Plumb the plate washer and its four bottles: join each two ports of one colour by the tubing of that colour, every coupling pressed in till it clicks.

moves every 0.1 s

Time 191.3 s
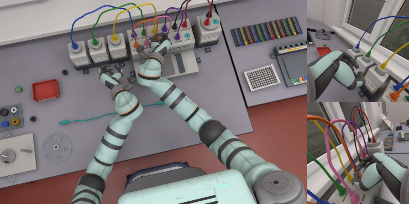C576 R504736377465544583592503538000t514531590i516546592m506538553e550722280 L465733346516544588599496483005t514473591i515447592m505463563e451735239

hold
hold
hold
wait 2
R501501500
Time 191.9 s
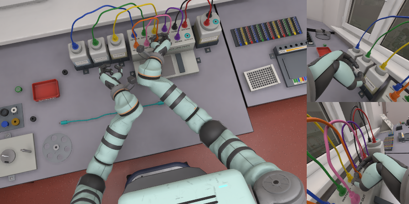C576 R504736377465544583592503538000t514531590i515546592m506538553e550722280 L465733346516544588599496483005t514473591i515447592m505463563e451735239

R502503500
R502504499
R501505498
R501504498
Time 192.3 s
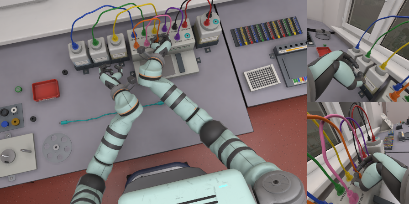C576 R504739377464544583592503538000t514531590i515546592m506538553e550722280 L465733346516544588599496483005t514473591i515447592m505463563e451735239

R501505498
R501506499t501506498i501495497e496501497
R500507499t501507497i502494496e495501497
R500506499t501508497i502493496e497500499
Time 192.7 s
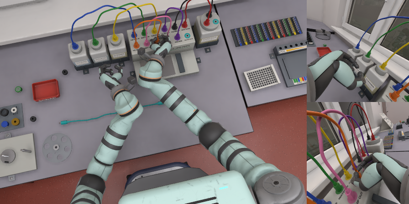C576 R504740377464544583592503538000t515531590i516546592m506538553e549723279 L465733345516544588599497483005t514473591i515447592m505463563e451735239

Rt500508496i501492495
Rt499509496i500491495
Ri501490495
Rt500509496i502490495
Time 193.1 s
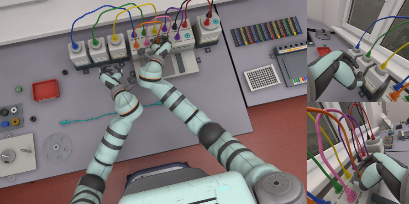C576 R504740377464544583592503538000t516532590i515547592m506538553e549723279 L465733346516544588599497483005t514473591i515447592m505463563e451735239

R500504500
hold
hold
hold
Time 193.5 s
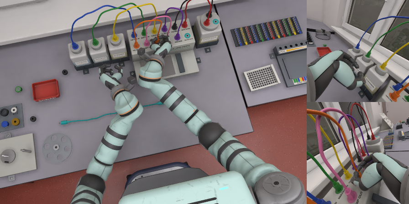C576 R504740377465544583592503538000t516532590i516547592m506538553e549722279 L465733346516544588599497483005t514473591i515447592m505463563e451735239

R501507499
R501511499e496501497
R500514500e494501495
R500513500e494500496
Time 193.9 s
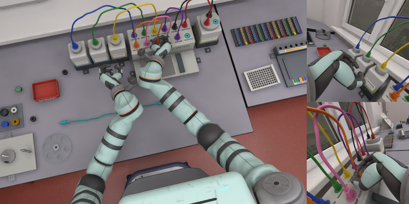C576 R504742377464543583592503538000t516532590i516546591m506538553e548723278 L465733345516544589599497483005t514473591i515447592m505463563e451735239

R501514499
R501512499
R502506499
R501500499e506502501
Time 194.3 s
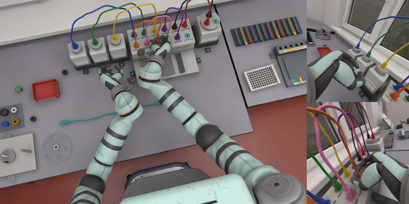C576 R504742377465544583592502538000t516532590i516546591m506538553e547723278 L465733345516544588599496483005t514473591i515447592m505463563e451735239

R501499499e506501503
R501499499500500501500e503500501
Re501499500
hold
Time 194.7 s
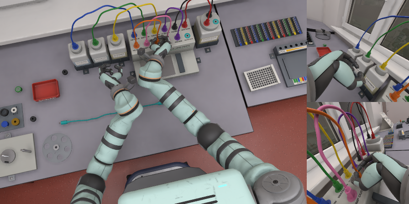C576 R504741377464544582592503538000t516532590i516546592m506538553e548723278 L465733346516544588599496483005t514473591i515447592m505463563e451736239

hold
Rt500506497i501494496m500500502
R501499498t500500499i500501498m500499506
Rt499495501i499505500m500500507
Ri499506500m500499506e503497503
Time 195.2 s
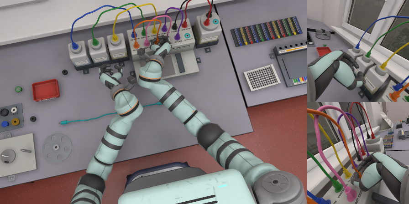C576 R504741377464544582592503538000t515531590i515547591m506537557e548723278 L465733346516544588599496483005t514473591i515447592m505463563e451736239

R501499499t499495501m499500504
Rt500498500
hold
Rm500500501
R502498499
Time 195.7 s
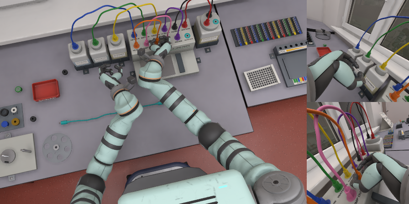C576 R504741377464544583592503538005t515527591i515552591m505537562e549723279 L465733346516544588599496483005t514473591i515447592m505463563e451735239

R502497498i500500501
R504494493i500500501e507504499
R506492487i500499500e510508495
R508490479500499499500i500500499 L499499498499501501500
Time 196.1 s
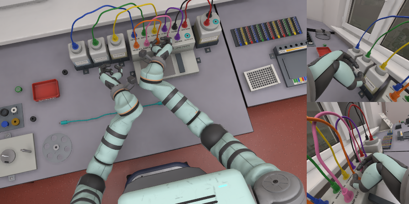C576 R506740375464544582592503538005t515526590i515552592m505536562e552725277 L465733346516544588599496483005t514473591i515447592m505463563e451735239

R509489472498498497500 L496500495497502503500
R507493470496495491500 L491503490494504507500
R505497472493492486500e516510489 L485506485490507511500
R502501475491489482500e517506496 L481506482486509514500
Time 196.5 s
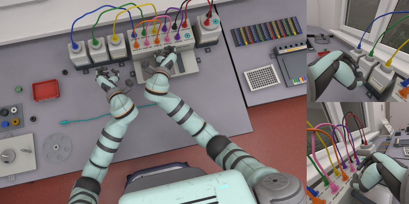C576 R509737363464551578590497543005t515526590i515552591m505536562e558732270 L462735343517551584598503479005t514473591i515447592m505463563e445736236

R499504478489487479500e512504498 L479505481483511517500
R497504480488486477500e507502499 L479503481482512518500
R496503480488486477500e503500500 L480502482482512518500
R496501480488487478500e501499501 L481502482483511517500
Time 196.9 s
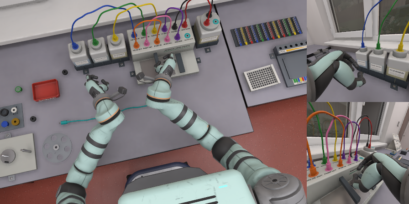C576 R509740352472576559573476564005t515527590i515552591m505536562e562733268 L452739333513577562588520457005t514473591i515447592m505463563e434734233

R496501481488487478500e499499502 L481502482483511517500
R497502481488487478500e498499502 L481503483482512518500
R497504481488487478500 L481503483482512518500
R496505481488486478500 L482505482482511518500
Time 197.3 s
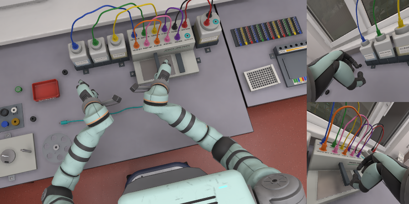C576 R507742343492591541548468582005t515527590i515552591m505536562e561733269 L443741324499592538572527436005t514473591i515447592m505463563e424731231

R497506481488486478500 L481507482482511518500e479489498
R497509480488487478500 L481510481482512517500e477488497
R497511480488487478500 L480512481483512517500e479489495
R497513479488487478500 L480514481483511518500e481489495
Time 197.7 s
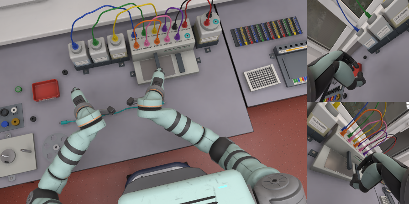C576 R507747334517595525519472594005t515527590i515552591m505536562e559733268 L433746315478596515551524418005t514473591i515447592m505463563e415726229

R497514479488487478500 L480515481482511518500
R497515479488487478500 L480516481482511517500
R497516479489487479500 L480517480483511517500
R497517480490489481500e494499499 L481519480485510515500
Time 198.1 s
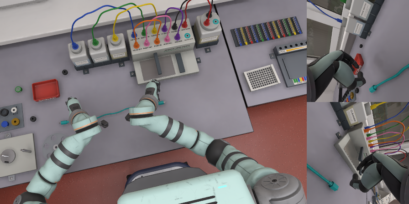C576 R506754325545588516492487599005t515527590i515552591m505536562e556733266 L423754306453588495531511406005t514473591i515447592m505463563e408721226

R498517481491491484500e496498502 L482519482487508513500
R499513485493493488500e498498503 L486514486490506509500
R500508490495496493500e499498502 L492509491494504506500
R501503495498498497500 L497504495
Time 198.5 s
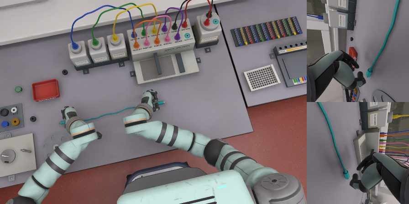C576 R506760318560579513480499598005t515527590i515552591m505536562e555732267 L416761300440579488521500402005t514473591i515447592m505463563e403718223

R501500498
hold
hold
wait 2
L502498500
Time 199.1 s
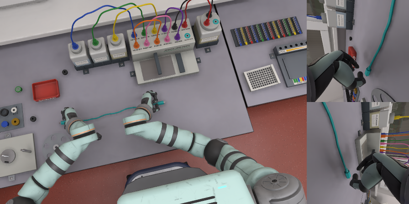C576 R506760318560579513479500598005t515527590i515552591m505536562e555732267 L416761300440579488520500402005t514473591i515447592m505463563e403718222

hold
L501498500
hold
hold
R501505500 L501504499500502500500
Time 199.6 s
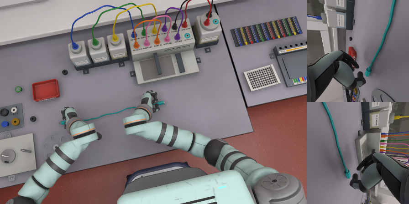C576 R505761318560579513479500598005t515527590i515552591m505536562e555732267 L416761300440579488520500402005t514473591i515447592m505463563e403718223

R501512500 L502510498500504500500
R501515499 L502514498
R501515499 L502514499500502500500
R501511500 L502511499500502500500
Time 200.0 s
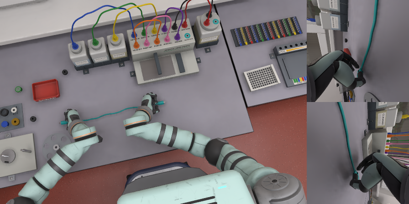C576 R505767318560579513479500598005t515527590i515552591m505536562e555732267 L417767300439579490516500401005t514473591i515447592m505463563e403718222

R501507500 L501506499
hold
L501500499
Rt500501500i500498500 Lt501501500
Rt501504498i501495498m500500498 Li500501500
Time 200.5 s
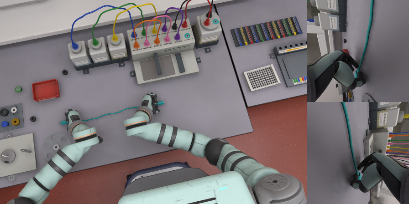C576 R505769318560579513479500598005t514527590i515553591m505536562e555732267 L417769300439579491515500401005t514473591i515447592m505463563e403718222

Rt501508497i501492497m500500497 Lt501499500i501503500
R501501499t501508497i501492497 Lt501496500i501505500
Rt501506498m500500497 L501501499
Rt501505498i501495498m500500497 Li500505500
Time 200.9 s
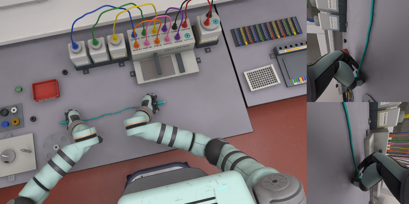C576 R505769318560579513479500598000t515532588i516548589m505536559e555732267 L417769300439579491515500401002t515471590i515450591m505463563e403718222

R501499499t501505498i501494498 L501500499t500497500i500505500e499498503
Rt501506498m500500497
R501498499i501494498 L500499499t500501499i500501499
R501497499i501494498m500500498 L501498498t501496498i501505498m500500498
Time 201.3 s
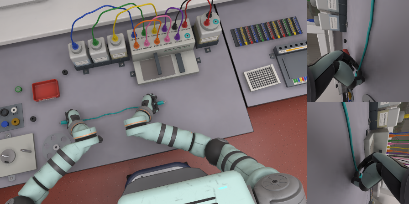C576 R505769318560579513479500598000t515532589i516547590m505537556e555732267 L417769300439579491515500401000t514469591i515453592m505463563e403718223

R501496500t501505498m500500498 L501496498t501492496i501508496m501500497
R500492500t500503499i500497499 L501491499
R500487500t500502500i500497500m500501498 L501486501t501495498i501505498m500500497
R499481501m500501499 L502481503t501497498i501504498
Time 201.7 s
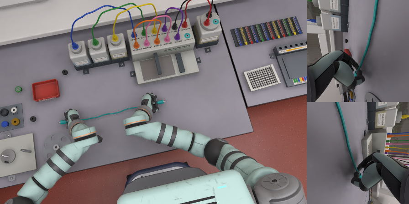C576 R505766319560579513479500598000t515532590i516547591m505537553e555732267 L417766300439579491515500401000t515469590i516454591m506463559e403717222

R498477503e494496505 L503477504m500500497
R498481503t501504498e495495507 L502480503t500496498
R498486502e496496506 L502486502500500501500m500500497
Re498497504 L502492501
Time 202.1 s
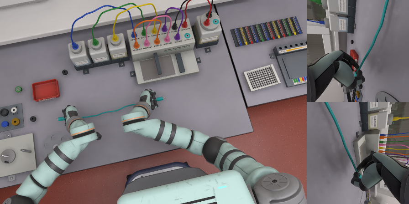C576 R504759320560579513479500598000t515531590i515547591m505537553e553731269 L417759301439579491515500401000t515469590i516454591m505463557e402717224

hold
R501498499 Lm500499498
hold
R501498500500500501500
R501495502500501504500 L501496502503500497500
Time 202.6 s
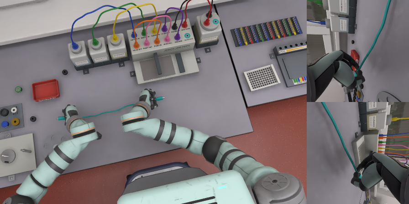C576 R504758320560579513479500598000t515531590i515547591m505537553e553730269 L418758302439579491515500401000t515469590i516454591m505462554e403717224

R502490504500501508500 L501492504506500492500
R503483507500501515500 L501487507510500487500
R503477510500501521500 L502483510514501482500e485484490
R504473512500501524500 L503481512517500479500e484483487
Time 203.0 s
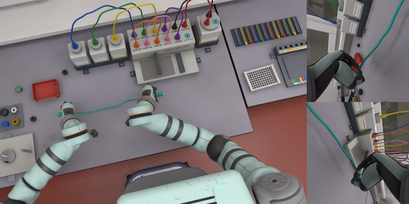C576 R504752323542590511481496598000t515532590i515547591m505537553e558731270 L418754306455589503516512402000t515469590i516454591m505462553e398712221

R504472513500501524500 L503480512518499479500t501495498i501505498
R503473513501502524500e520498511 L502481512519497479500i501504498
R503474513501503524500e525493518 L502481512520496479500i501505498
R502475513501503523500e525491518 L503482512520494480500t501493497i501506497m500500499
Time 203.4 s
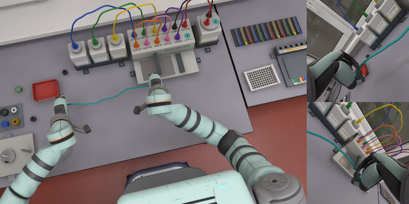C576 R504740329507599511487490599000t515532590i515547591m505537553e567730275 L420746312484594529527532409000t515469590i516454591m505462553e395709214

R501475512501503523500e519494511 L505482512520492481500i501507496
R498475510500504523500e512497504 L508483511519491481500t501492496i501508496
R495475509500504522500e507499502 L511484512518489481500t501491495i501509495
R492476509501504522500 L513484513518487481500
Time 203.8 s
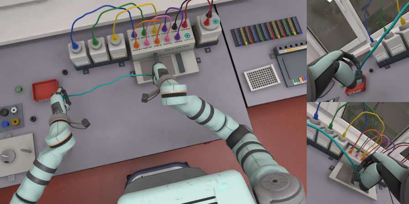C576 R501730334473596511496487599000t515532590i515547591m505537553e573728278 L423738319505584554551545426000t515469590i520455591m505462553e402718210

R491478509501505522500t501505498i501496498 L515484513517486481500
R490481509500505522500i501495498 L517486513516485481500i496506496
R489486508500505521500t501506497i501494497 L517490513514484481500
R489491508499505521500t501507496i501493496e502502498 L517494513513483481500e552526515
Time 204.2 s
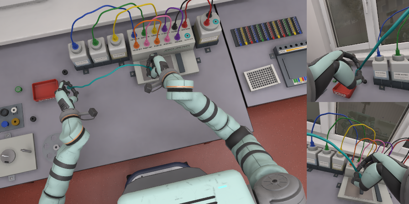C576 R495722338445582514508488599000t515532590i516547592m505537553e572729277 L430733326512566575578541452000t514468590i518455591m505462553e421733213

R489495508499506521500t501508496i501492496e504501498 L518496513511482481500e554521517
R488498508499506520500t501509495i502492495e500503494 L518498513510481481500i500508495e556515520
R487499507499506519500e499503495 L519499514509480482500t502492496e546507524
R486499507499507518500t501508496i501493496e499500500 L520499514508479483500e537501530
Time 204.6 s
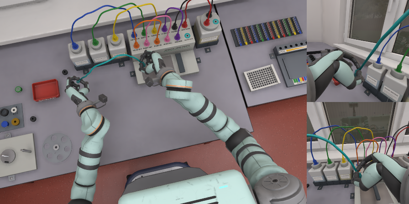C576 R489720342424562518519495598000t515532590i517546591m505537553e573730276 L437732332505550586596520482000t514468590i519455591m505462553e443740222

R485500508499507516500t501507497e498498503 L519498515507478484500t502491496e543497532
R486502509499506513500t500504498i499496498e496497505 L518500515505478486500t502492496i498507496e545493533
R489502509499505510500i501497498e496496506 L518502514502481489500t502493497i498506496e534489532
R493502507499504506500e498495507 L513503511501487493500t502492496i499508495e519490525
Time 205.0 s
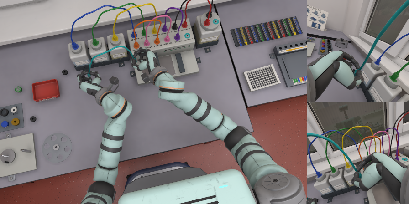C576 R482720347415546524529502596000t514532590i516547591m505537553e571729277 L445732339487544589599500515000t513468590i516454592m505462553e460737235

R496503505499502503500e500496506 L507502508501492496500t502491496e508493516
R498501502500501502500e501498504 Lt502494497i501506496
Re501499502 L500499500t502496499i501504498
hold
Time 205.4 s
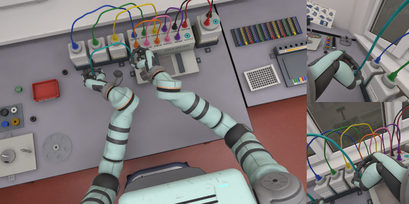C576 R481722349414543526531504595000t514532590i516547591m505537553e571728279 L446733342482544588598496522000t513468590i516454592m505462553e462736239

Lm500500501
hold
hold
L499499499
hold
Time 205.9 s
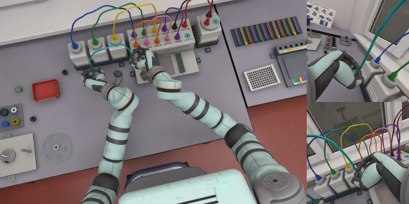C576 R481722349414543526531504595000t514532590i516547591m505537553e572728279 L446733342482544588598496522000t514469590i516454592m505462553e462736239

hold
hold
B500498500
B500491500
B500481500
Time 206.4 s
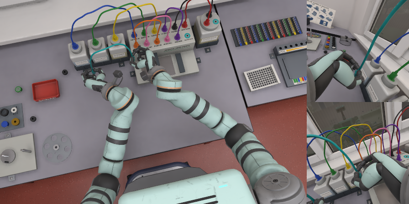C576 R481722349414544526531503595000t514532590i516547591m505537553e573728279 L446734342482544588598496522000t514469590i516454592m505462553e464736240

B500470500
B500461500
B499453500
B499446501
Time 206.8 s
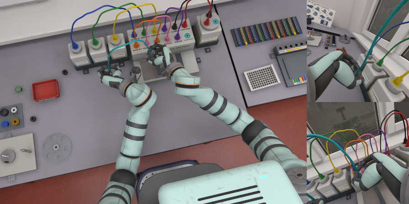C576 R499722352414544526531504595000t514532590i516547591m505537553e589728282 L464734346482544588598496522000t514469590i516454592m505462553e480736243

L500498498 B500440501
B500437500
B499434500
B499433500
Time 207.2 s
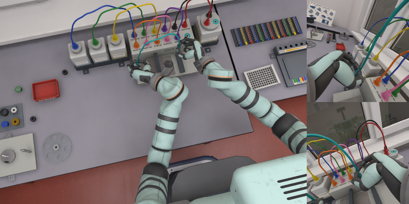C576 R525722358414544526530504595000t514532590i516547591m505537553e616728288 L490734351482544588598496522000t514469590i516454592m505462553e506736248

B500434500
B500436500
B499440501
B499445501
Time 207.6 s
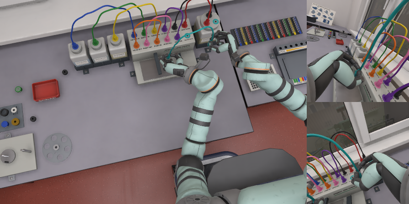C576 R553722364414543526530504595000t514532590i516547591m505537553e643728294 L518734357482544588598496522000t514469590i516454592m505462553e534736254

B500452500
B500460500
R497499499 B500469500
B500478500
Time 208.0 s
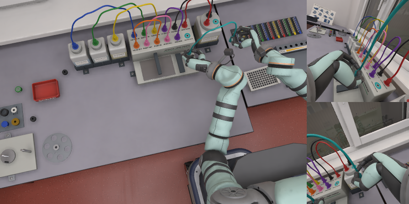C576 R570722368414543526530504595000t514532590i516547591m505537553e661728298 L535733361482544588597497522000t514469590i516454592m505462553e552736258

B500489500
hold
hold
hold
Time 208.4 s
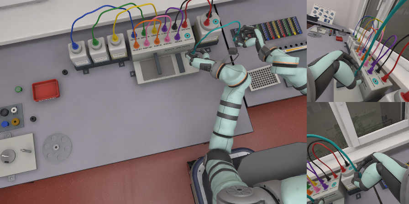C576 R573722368414544526530503595000t514532590i516547591m505537553e664728299 L538734361482544588597496522000t514469590i516454592m505462553e554736259

hold
hold
hold
hold
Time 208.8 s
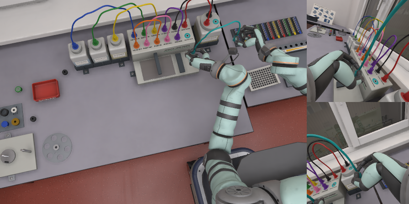C576 R573722368414543526530504595000t514532590i516547591m505537553e664728299 L538733361482544588597496522000t514469590i516454592m505462553e554736259

hold
R498498507 L499499504
R497498517 L499499510e492495512
R494499530 L498499518e485490521
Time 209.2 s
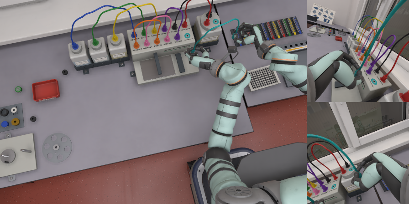C576 R572722372414543526530504595000t514532590i516547591m505537553e663726301 L538734364482543588597496522000t514469590i516454592m505462553e553735261

R490500540 L496500525e486486526
R484500538t501505498i501495498 L494501530t502495498i501506497e492484528
R480500530i501494497 L494501530t502494497i501507496e496482528
R478501519t501507497i501493497 L494501527t502493497m500500499
